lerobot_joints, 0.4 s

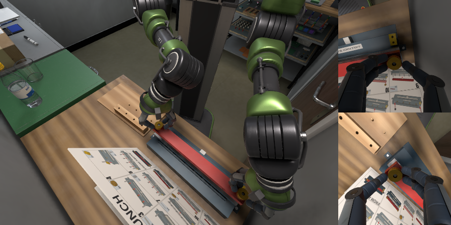R joints -35 9 89 -39 -99 -91, 472 -22 129, -2 2 -100, -51 86 3, 28, tips 0 -23 146, 12 22 147, -12 23 147. L joints 0 14 82 -29 -71 -128, 596 269 129, -2 -3 -100, 66 75 -4, 28, tips 0 24 145, 12 -22 148, -12 -21 147. Torso joints 812. Base. Camera 733 97 604, -55 -17 -82, -33 95 2
{"right_j1.pos": -35.4, "right_j2.pos": 8.6, "right_j3.pos": 88.9, "right_j4.pos": -38.7, "right_j5.pos": -98.8, "right_j6.pos": -91.0, "right_grip.pos": 23, "right_thumb_x.pos": 0.0, "right_thumb_y.pos": -23.0, "right_thumb_z.pos": 145.5, "right_index_x.pos": 11.5, "right_index_y.pos": 22.1, "right_index_z.pos": 147.2, "right_middle_x.pos": -11.5, "right_middle_y.pos": 23.1, "right_middle_z.pos": 147.3, "left_j1.pos": 0.1, "left_j2.pos": 14.0, "left_j3.pos": 81.9, "left_j4.pos": -29.0, "left_j5.pos": -70.9, "left_j6.pos": -128.3, "left_grip.pos": 22, "left_thumb_x.pos": 0.0, "left_thumb_y.pos": 23.7, "left_thumb_z.pos": 145.3, "left_index_x.pos": 11.5, "left_index_y.pos": -22.1, "left_index_z.pos": 147.5, "left_middle_x.pos": -11.5, "left_middle_y.pos": -21.2, "left_middle_z.pos": 146.8, "t1.pos": 811.5, "forward.pos": 0.0, "left.pos": 0.0, "turn_left.pos": 0.0}

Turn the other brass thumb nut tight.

{"right_j1.pos": -32.8, "right_j2.pos": 0.8, "right_j3.pos": 98.2, "right_j4.pos": -26.9, "right_j5.pos": -71.2, "right_j6.pos": -133.7, "right_grip.pos": 24, "right_thumb_x.pos": 0.0, "right_thumb_y.pos": -24.1, "right_thumb_z.pos": 145.5, "right_index_x.pos": 11.5, "right_index_y.pos": 22.3, "right_index_z.pos": 147.2, "right_middle_x.pos": -11.5, "right_middle_y.pos": 23.0, "right_middle_z.pos": 147.2, "left_j1.pos": -1.7, "left_j2.pos": 23.1, "left_j3.pos": 68.7, "left_j4.pos": -37.9, "left_j5.pos": -98.3, "left_j6.pos": -82.3, "left_grip.pos": 24, "left_thumb_x.pos": 0.0, "left_thumb_y.pos": 23.6, "left_thumb_z.pos": 145.3, "left_index_x.pos": 11.5, "left_index_y.pos": -23.3, "left_index_z.pos": 146.5, "left_middle_x.pos": -11.5, "left_middle_y.pos": -22.4, "left_middle_z.pos": 146.8, "t1.pos": 811.6, "forward.pos": -0.1, "left.pos": 0.2, "turn_left.pos": 0.0}
